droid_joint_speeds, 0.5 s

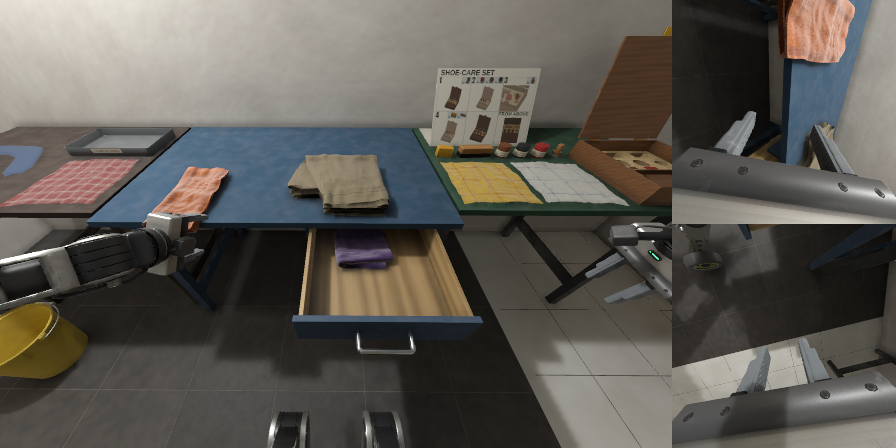R joints 93 97 -103 102 -93 76 -84, 338 -512 862, 9 0 -100, 100 0 9, 40. L joints 47 79 -74 122 -162 41 153, 477 322 852, 78 -5 -62, 60 -20 77, 75. Torso joints 370. Base. Head 0 45. Camera 121 0 1245, 71 0 -71, 0 -100 0

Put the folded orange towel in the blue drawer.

[0.00, 0.00, 0.00, 0.00, 0.00, 0.00, 0.00, 0.64, -1.05, -0.02, 1.06, -0.26, -0.07, -0.32, -0.02, 0.32, 0.000, 0.000, 0.000, 0.000, 0.00, 0.00]
